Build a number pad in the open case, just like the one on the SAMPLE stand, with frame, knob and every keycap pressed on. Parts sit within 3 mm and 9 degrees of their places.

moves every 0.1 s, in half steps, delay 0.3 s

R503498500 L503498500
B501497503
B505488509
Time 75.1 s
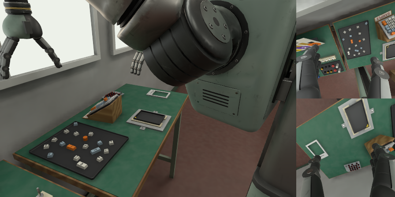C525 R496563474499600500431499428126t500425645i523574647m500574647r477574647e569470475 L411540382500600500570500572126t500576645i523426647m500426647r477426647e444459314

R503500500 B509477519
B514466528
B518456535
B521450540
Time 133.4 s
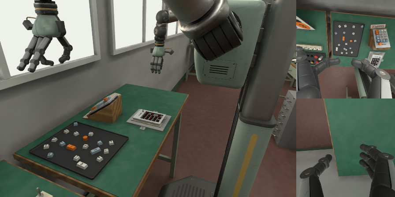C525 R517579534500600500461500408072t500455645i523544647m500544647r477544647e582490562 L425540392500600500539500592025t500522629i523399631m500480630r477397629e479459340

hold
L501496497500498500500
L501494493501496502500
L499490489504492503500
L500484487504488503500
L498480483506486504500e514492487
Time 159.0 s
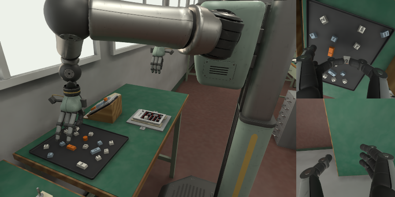C525 R517579533500600500461500408072t500455645i523544647m500544647r477544647e582491562 L430608401497600491519509598009t500516629i523421645m500490631r477418644e459503348

L617494552499510498500e490478561
L612496556500508500500e490474576
L612498561500508500500e491490587
L610500566501508497500e496504600
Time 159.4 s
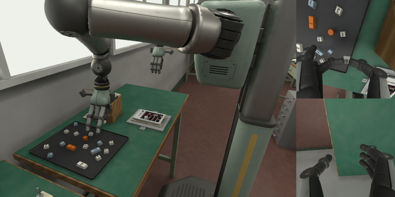C525 R517578533500600500461500408072t500455645i523544647m500544647r477544647e582491562 L456605411497600491526509596009t500516629i523421645m500490631r477418644e458501351

L607502572501508497500e504492616
L601506573500508500500e513486627
L593510572500508500500e522502623
L584512570502508499500
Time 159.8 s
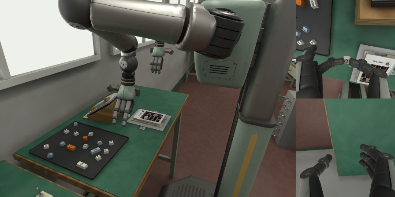C525 R517579534500600500461500408072t500455645i523544647m500544647r477544647e582491562 L480605425497600492532509594009t500516629i523421645m500490631r477418644e457498370

L564514558502506499500
L541516538500504500500
L520514519
L507506505502502499500
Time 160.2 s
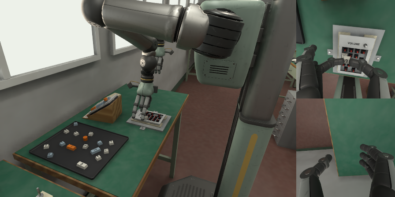C525 R517579534500600500461500408072t500455645i523544647m500544647r477544647e582491562 L500607441496600492537509592009t500516629i523422645m500490631r477418644e461498396

hold
hold
hold
hold
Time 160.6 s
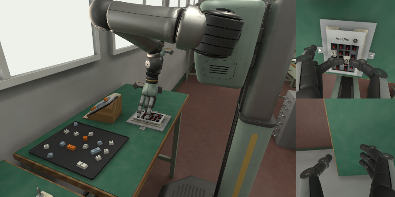C525 R517579534500600500461500408072t500455645i523544647m500544647r477544647e582491562 L504610445496600492539509592009t500516629i523422645m500490631r477418644e464501405

hold
L499498498
hold
hold
hold
